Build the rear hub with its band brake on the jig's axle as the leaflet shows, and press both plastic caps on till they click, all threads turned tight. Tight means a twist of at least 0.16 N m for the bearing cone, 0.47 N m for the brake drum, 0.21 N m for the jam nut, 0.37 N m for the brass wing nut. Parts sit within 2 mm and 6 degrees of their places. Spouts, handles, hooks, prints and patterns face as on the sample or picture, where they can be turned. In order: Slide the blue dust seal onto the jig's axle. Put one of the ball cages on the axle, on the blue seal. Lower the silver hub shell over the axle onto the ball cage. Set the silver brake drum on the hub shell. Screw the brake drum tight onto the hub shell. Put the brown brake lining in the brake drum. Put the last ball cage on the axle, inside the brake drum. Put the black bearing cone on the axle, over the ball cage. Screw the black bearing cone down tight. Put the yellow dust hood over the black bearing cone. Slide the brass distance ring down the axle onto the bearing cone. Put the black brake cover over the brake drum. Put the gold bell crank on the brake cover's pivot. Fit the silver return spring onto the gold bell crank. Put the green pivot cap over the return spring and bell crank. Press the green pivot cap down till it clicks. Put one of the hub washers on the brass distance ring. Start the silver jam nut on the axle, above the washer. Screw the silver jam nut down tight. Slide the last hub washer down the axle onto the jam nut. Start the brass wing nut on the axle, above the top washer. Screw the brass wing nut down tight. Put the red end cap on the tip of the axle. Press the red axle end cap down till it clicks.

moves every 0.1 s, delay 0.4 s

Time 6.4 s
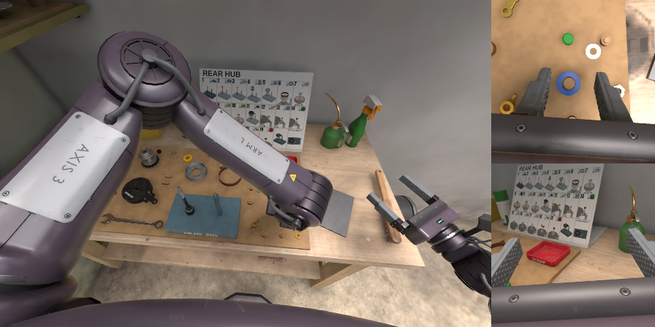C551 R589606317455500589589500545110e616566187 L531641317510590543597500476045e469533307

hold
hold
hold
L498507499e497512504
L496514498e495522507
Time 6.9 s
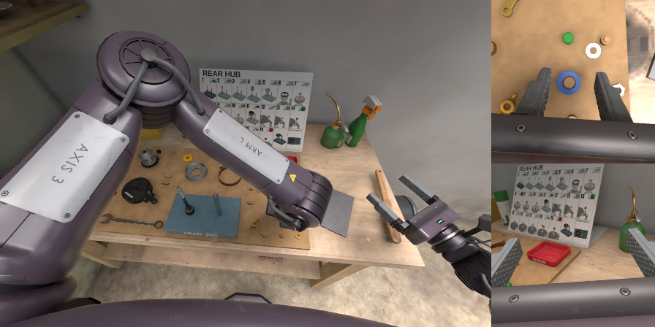C551 R589606317455500589589500545110e616566187 L531641317510590543597500476045e469533307

L496519498e499522505
L497521499e500523504
L498516498e500520503
L498509499e498516503
L499504499
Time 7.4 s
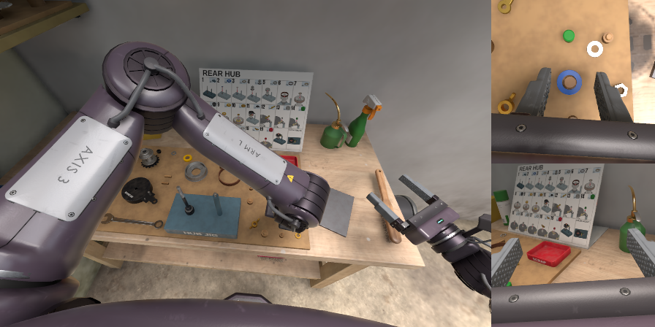C551 R589606317455500589589500545110e616566187 L530645317510590543597500476045e467539309

L499502499
hold
hold
L499499499500500500483
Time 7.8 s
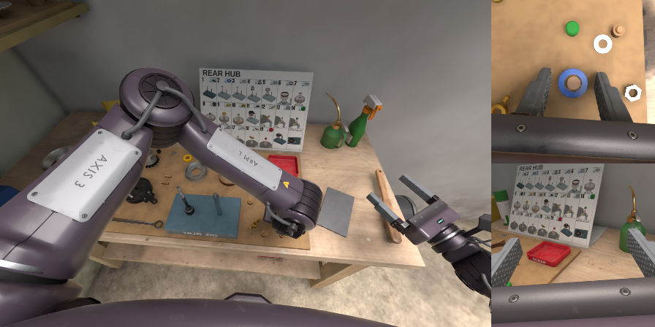C551 R589606317455500589589500545110e616565187 L529652317510590543597500476045e466546310

hold
hold
hold
hold
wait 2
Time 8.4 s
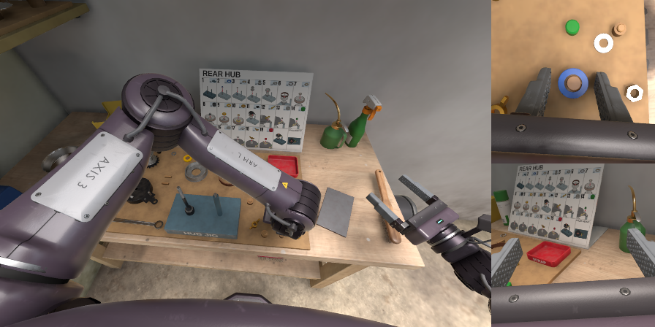C551 R589606317455500589589500545110e616566187 L529652317510590543597500476045e466546310

hold
L499493499500500500496
L496484499
L487474500500504500505
L477466500500511500500
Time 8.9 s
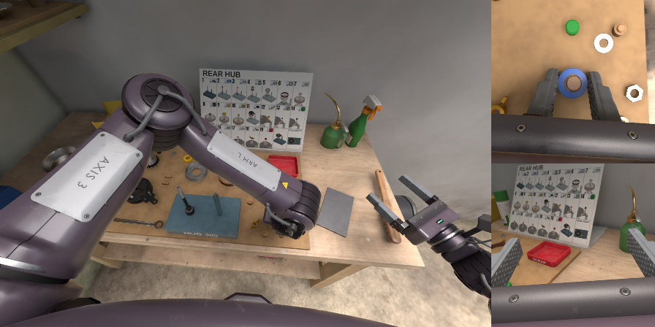C551 R589606317455500589589500545110e616566187 L529652317510590543597500476031e466546310

L470462501500521500500
L465461500500529500500
L463462499500533500500e419467486
L462463499500535500500e417474475
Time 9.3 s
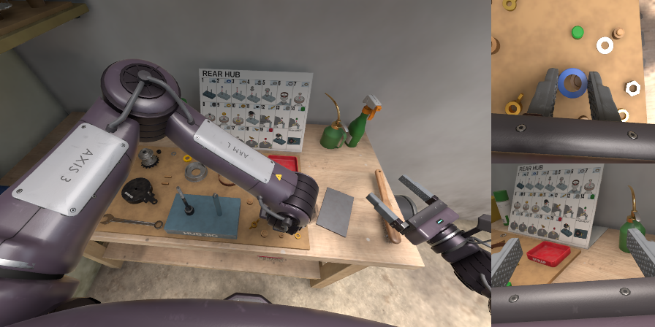C551 R589606317455500589589500545110e616566187 L524642317514590542595500469031e457538311

L462463498499535500500
L462463498499535501500
L460465499500535501500
R500499499 L458468499500535500500
